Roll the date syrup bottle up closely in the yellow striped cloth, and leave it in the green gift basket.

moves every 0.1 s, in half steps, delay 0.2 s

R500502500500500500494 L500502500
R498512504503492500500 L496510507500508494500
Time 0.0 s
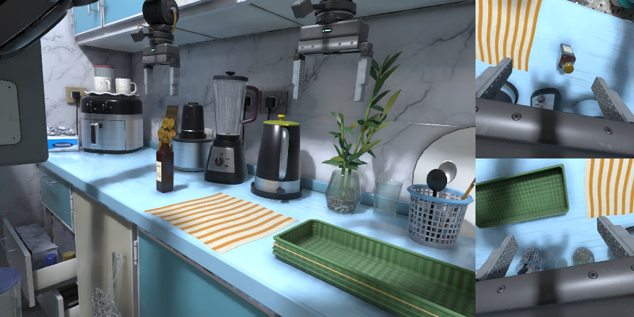C510 R540498389500600500426500567110e519422330 L444499464500600500425500567110e384427474

R498526513506482500486 L492524518500520486496e456500520
R497540523508470500500 L488536531499532476500e427502531
R498548530508462500491 L484544538501542469500e410518544
R496554531510458499500e523532503 L482546539499548465500e402542554
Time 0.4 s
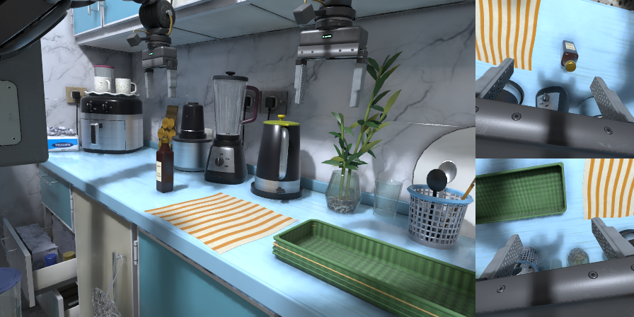C510 R540502391500600503420498560096e520423330 L444502466506600500432504573106e380428476

R496556531511456500492e528546501 L484546538499550465496e403556551
R498556530513454502500e530550499 L485544536501550463500e404562544
R501556530513452502491e528552501 L486544535501550463500
R498554530513454499500e523546503 L486540532501550463500
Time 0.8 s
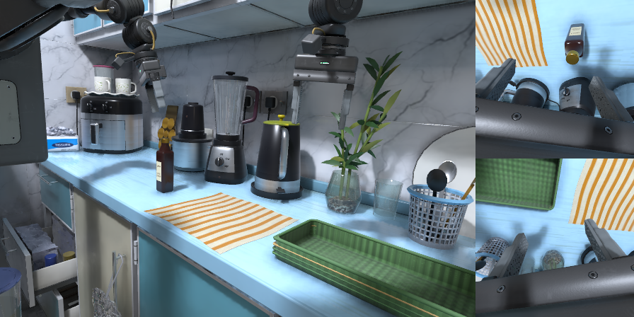C510 R539512397498600510406495533079e525430331 L440511474530595494464517592102e362436486

R496556528513454499492e517538506 L484542532502548465496
R496554528513454499500 L481540532502548465500
R498554530511454500491 L482540531499550465500
R498554530513454502500 L482540531499550465500
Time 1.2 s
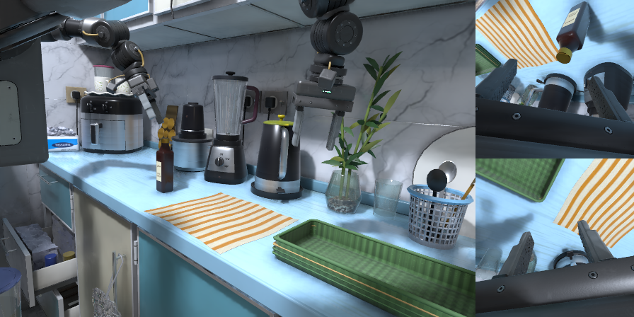C510 R539524403493598517400493499062e530441332 L437519481549585480503521598098e343451493

R498554530513454502492 L482542534501550463496
R498556527514454500500 L479544533501550463500
R496556528513454499492e509544519 L478546532502548465500
R495554527511456500500e508548523 L484556524502546468500
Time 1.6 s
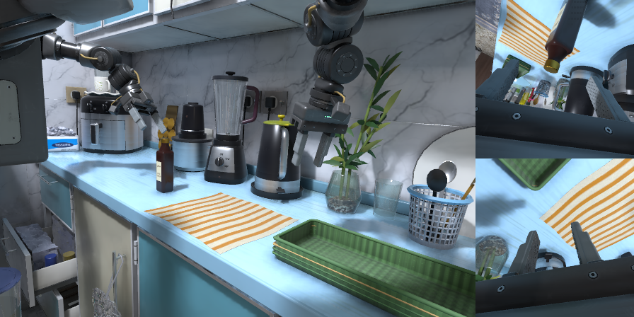C510 R538535410486597522407494465045e532448336 L433528488558571461543515589094e333464495

R497552525511458500496 L495576513501540472500
R498546524508464500500 L509578497500528480500
R500538520508472500500 L519566485500512492497
R497524511506482500500 L516540482500502497497e517514503
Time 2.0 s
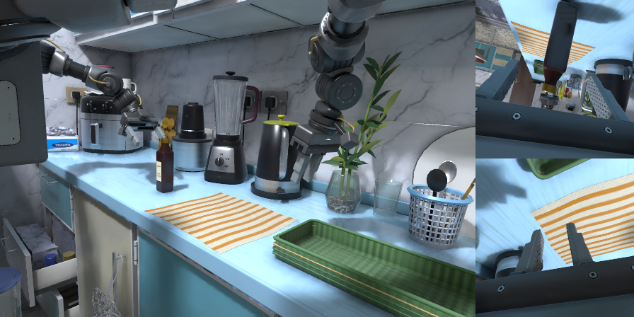C510 R537545415479595524422498438033e534457341 L431541492557559443570502572094e336473497

L506516489501500499497
R499500499
L500502500
hold
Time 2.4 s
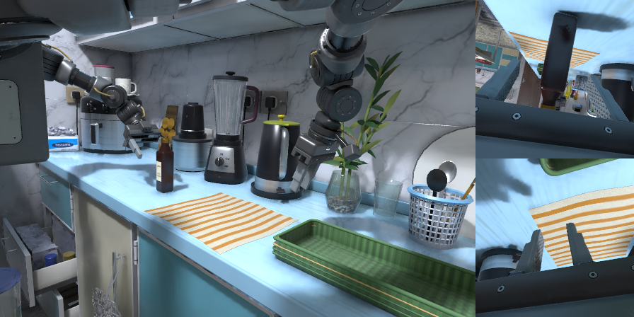C510 R537549417476594524429500429033e533461345 L433547489557557441572500569091e341478497

hold
hold
hold
hold
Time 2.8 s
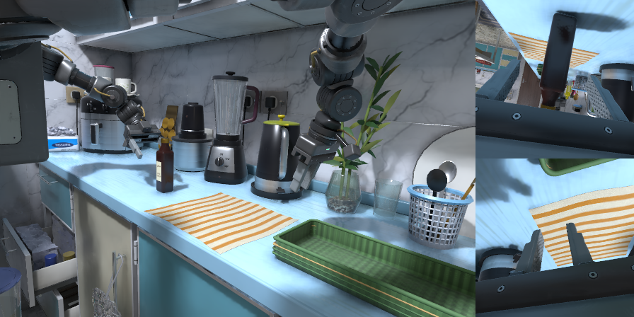C510 R537549417476594524429500430033e533461344 L434548490557557441572500569091e341478497

hold
hold
R500504500 L500504500
hold
hold
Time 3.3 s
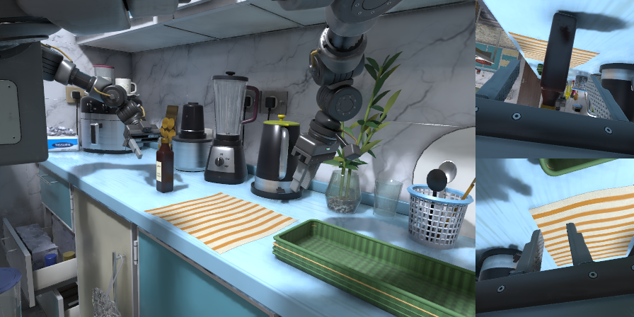C510 R537549417476594524429500430033e533461344 L433547489557557441572500570091e341478497

L503504497500500500496
L514518486
L530534474499500501490
L540544464
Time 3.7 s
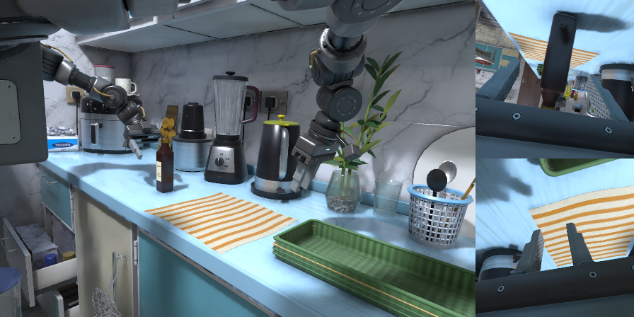C510 R537549417476594524429500430033e533461344 L434548489557557441572500570090e341478497

L543548461500498500495
L539544463
L532536470500500500460
L519522482500500500460
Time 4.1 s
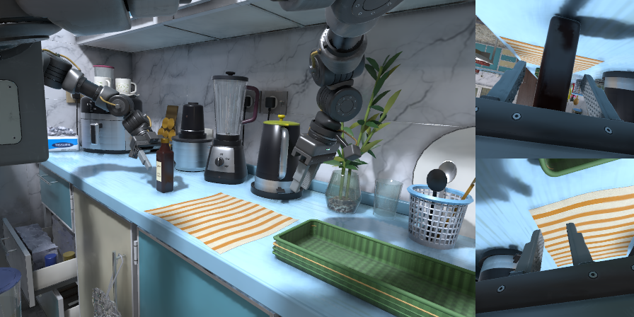C510 R537549417476594524429500430033e533461344 L442557482557557441572500570076e347484497

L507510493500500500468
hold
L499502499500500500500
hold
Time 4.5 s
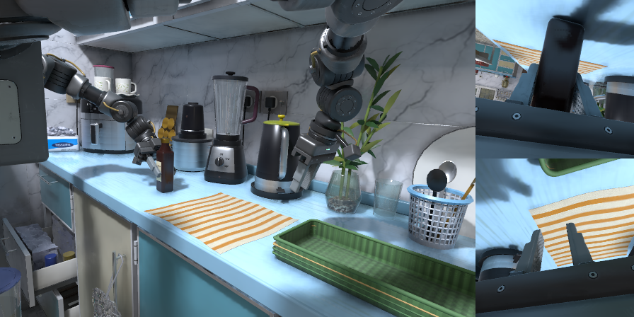C510 R537549417476594524429500430033e533461344 L446560479557557441572500570044e351488497

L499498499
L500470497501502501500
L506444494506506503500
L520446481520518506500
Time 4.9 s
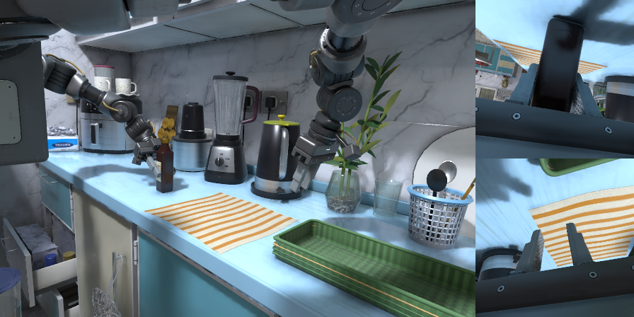C510 R537549417476594524429500430033e533461344 L445560479557558441571501570044e351488497

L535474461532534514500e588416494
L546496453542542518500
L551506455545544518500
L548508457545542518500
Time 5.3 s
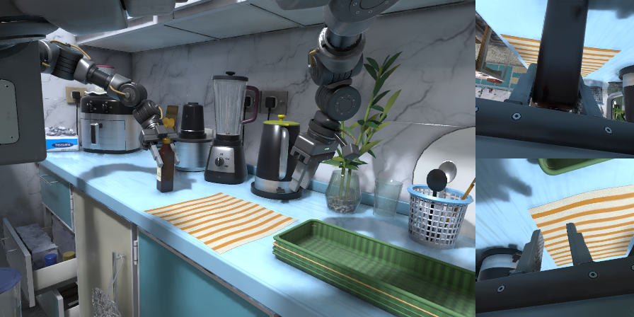C510 R537549417476594524429500430033e533461344 L450551473544570443582495557045e359477497

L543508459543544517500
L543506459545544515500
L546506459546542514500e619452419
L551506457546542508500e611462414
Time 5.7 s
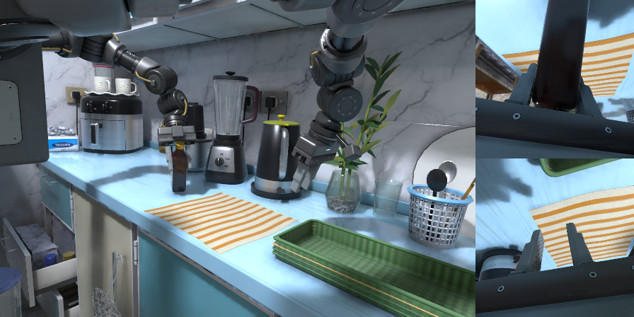C510 R537549417476594524429500430033e533461344 L460553465518589459596493526045e386463488

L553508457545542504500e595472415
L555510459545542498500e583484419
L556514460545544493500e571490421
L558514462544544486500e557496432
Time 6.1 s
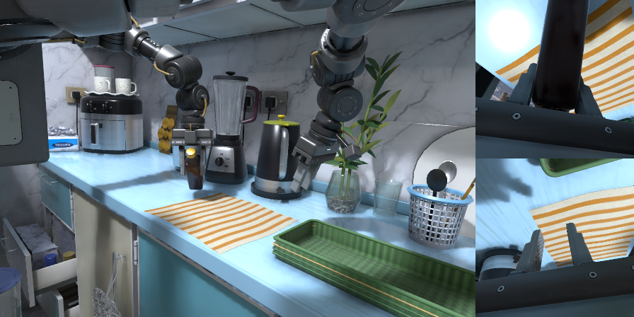C510 R537550417476594524429500430033e533461344 L471555456504599487600495494045e410455471

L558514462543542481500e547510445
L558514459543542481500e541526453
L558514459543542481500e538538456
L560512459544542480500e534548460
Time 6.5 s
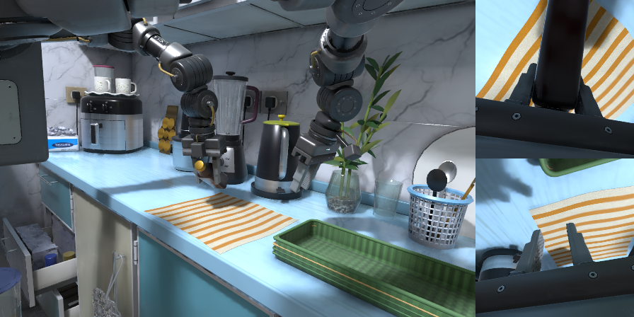C510 R537549417476594524429500430033e533461345 L483558448515598516592493461045e423456456

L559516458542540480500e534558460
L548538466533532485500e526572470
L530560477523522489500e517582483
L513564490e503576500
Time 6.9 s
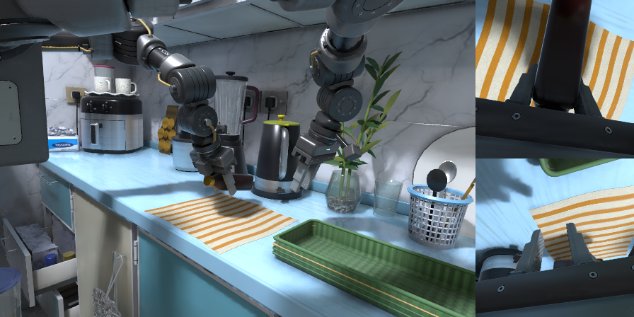C510 R537549417476594524429500430033e533461344 L494560440532588535577497437044e431467447

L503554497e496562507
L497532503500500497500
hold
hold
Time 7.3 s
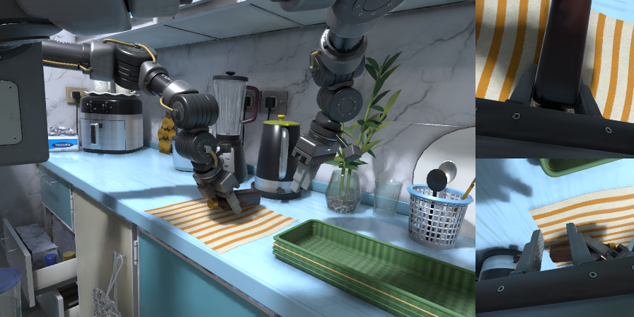C510 R537550417476594524429500430033e533461344 L498573437540583540571500429044e432483445

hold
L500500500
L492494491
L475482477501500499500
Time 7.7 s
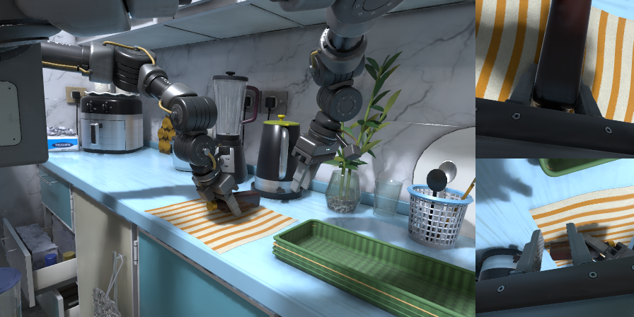C510 R537549417476594524429500430033e533461344 L498573437540582540570500429044e432485446

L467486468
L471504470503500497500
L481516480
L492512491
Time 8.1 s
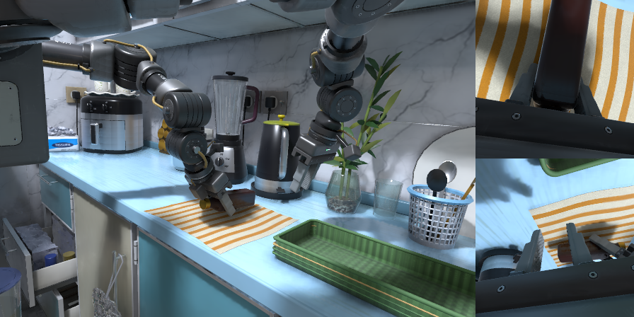C510 R537549417476594524429500430033e533461344 L493571433541582540570500429044e432483446

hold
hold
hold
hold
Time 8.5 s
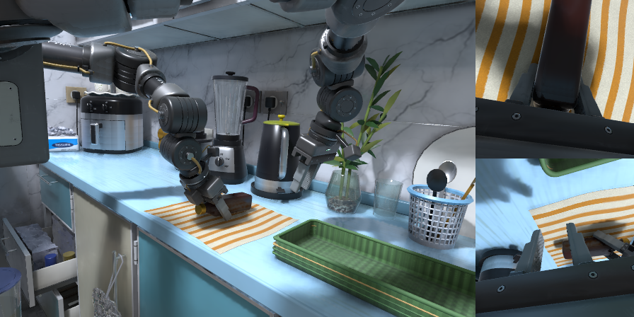C510 R537550417476594524429500430033e533461344 L492573431541581541571500429044e433485444

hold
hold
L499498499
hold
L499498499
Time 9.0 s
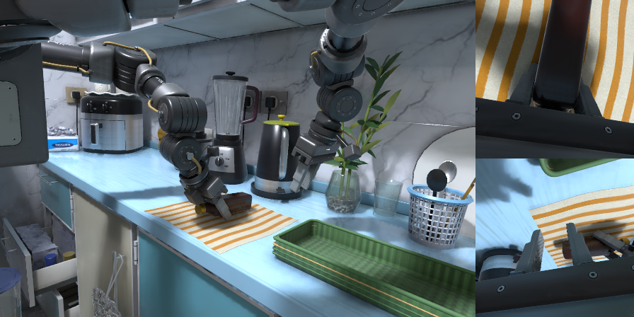C510 R537549417476594524429500430033e533461344 L492573431541581541571500429044e433485444

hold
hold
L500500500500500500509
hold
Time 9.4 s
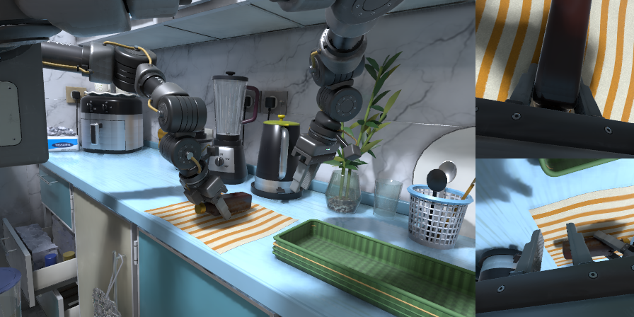C510 R537549417476594524429500430033e533461344 L491573431541581541571500429044e433485444

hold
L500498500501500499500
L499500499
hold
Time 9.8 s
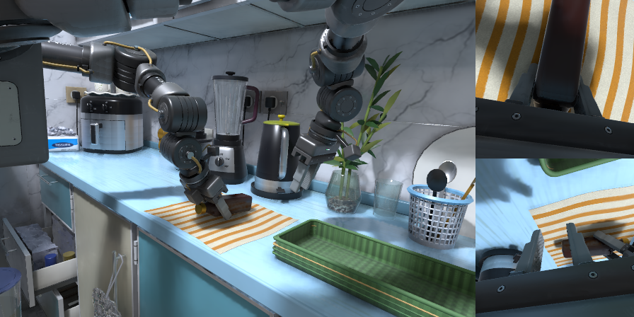C510 R537549417476594524429500430033e533461344 L492573431541581541571500429044e433485444

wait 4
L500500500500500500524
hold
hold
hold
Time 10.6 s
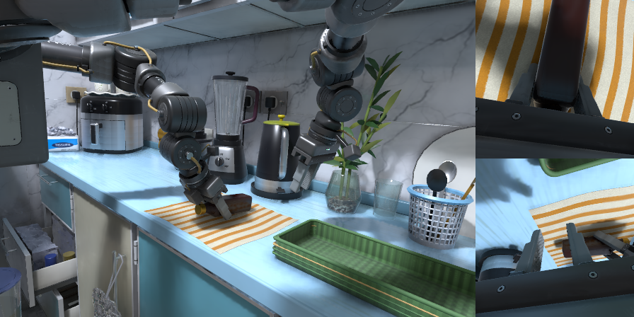C510 R537549417476594524429500430033e533461344 L491573431541581541570500429044e433485444

hold
hold
L499498501
L499472501
L497444500500502500497
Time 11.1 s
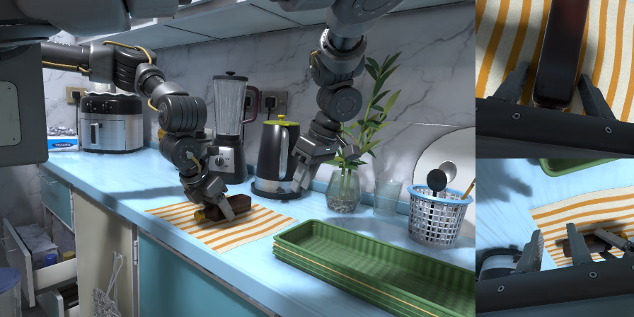C510 R537549417476594524429500430033e533461344 L492572431541581541570500429068e433485444

L490424501500510500500
R496502504 L481422507500522497500e474406539
R478504524 L467450515500540494495e454422568
R455506546 L456482517500552494490e430460597
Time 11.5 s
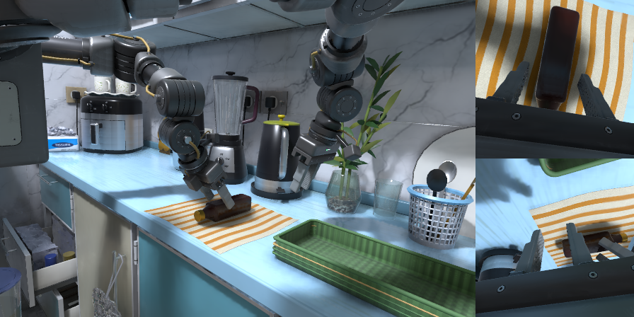C510 R537549417476594524429500430033e533461344 L491564431542581540569500428068e432477447

R435510571 L449500519499558493500e409488614
R420514584 L449504519499562493496
R414512590 L450502514499562493500
R414510587 L450502512499562493495
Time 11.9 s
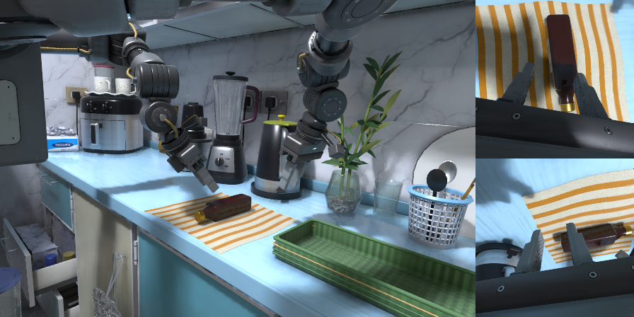C510 R530550425476594524429500430033e531462351 L483555433557579523540498409055e419468464

R414512587e451506582 L449502510499562493500
R417510587 L450502512499560493495
R416512588 L449504513499562493500
R416512588 L447504514497562491495
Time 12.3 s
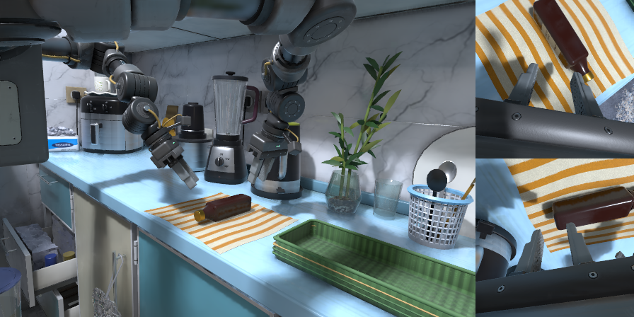C510 R514552442476594524429500430033e523465368 L474555436564577500503497400046e394473485

R417514587 L444504514497562491500e416500528
R419516586 L442508514499560493496e434492518
R425536577 L446528513500554494500e452508513
R440562562 L453558512499544496500
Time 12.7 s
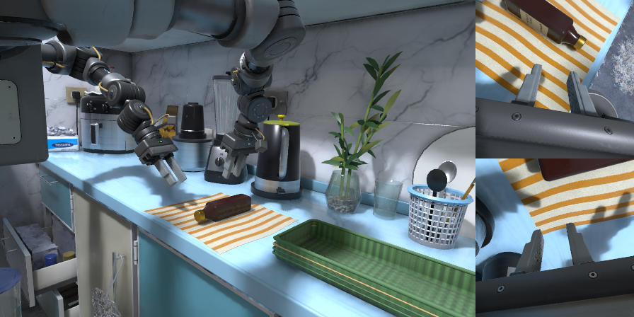C510 R496555460476594524429499429033e508469386 L463555439562573471461497408036e374477494

R465582536 L472578508500528497500
R491580514 L491578503
R503564500 L500560497500502500500
R503538497 L502538496
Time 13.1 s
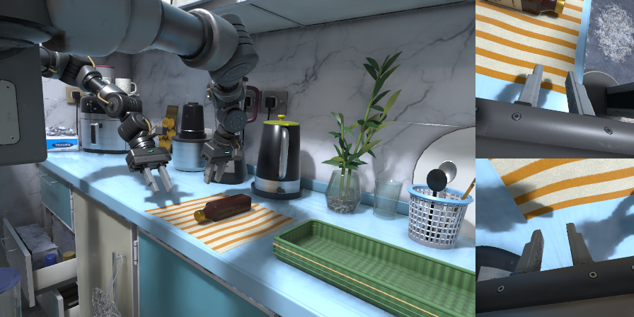C510 R481565476476594524429499429033e492480398 L452565442550571450430500429032e367483495

R501518499 L499518499
R499508499
R500508500500500500497
R500508500500500500496 L501506501
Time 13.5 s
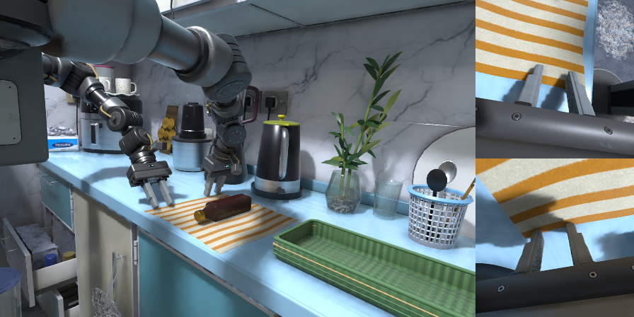C510 R482574476476594524429500430033e489487399 L452573441550571449429500430032e368489495

R500508500500500500490
R500508500500500500503
hold
hold
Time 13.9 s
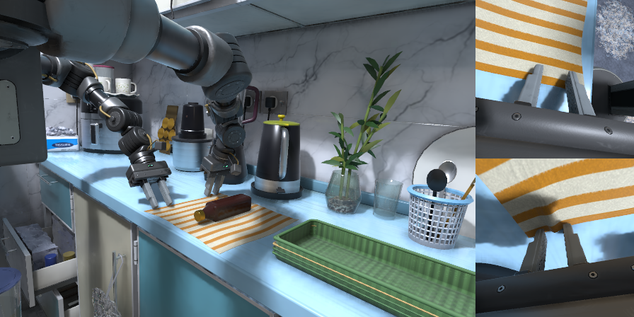C510 R481574476476594525429500429024e490487399 L452573441550571450429500430032e368489495

hold
R506496497
R510488493 L501504501
R509496495
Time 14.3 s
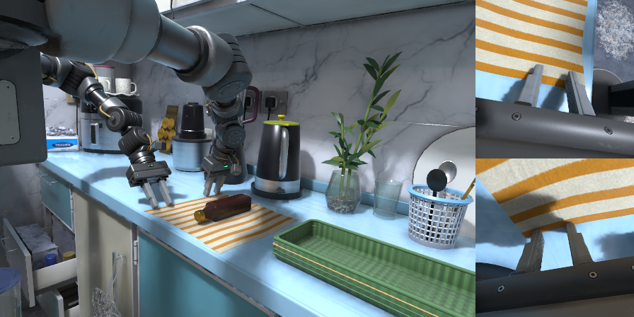C510 R481574476476594525429501429032e490487399 L452573441550570450429500430032e368489495

R503512494500500500492 L500504500501498501490
R499516496 L501504501501498501490
R497508497500500500484 L504504504500500500490
R496506496 L506504506
